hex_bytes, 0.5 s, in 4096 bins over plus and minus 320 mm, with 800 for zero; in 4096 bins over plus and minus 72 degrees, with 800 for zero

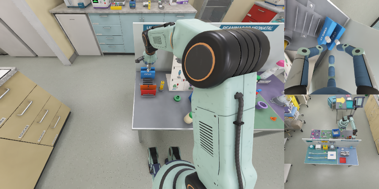R 52 442 581, 3 92 40, 2 -40 92, 32, tips 0 -24 146, 21 12 146, -21 12 146. Base. Head -3 55. Camera 593, 0 82 58, 100 0 0

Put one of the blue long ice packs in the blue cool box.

81D7EB84C7FD80D7EEC4F800800800800800800800800800800800800800800
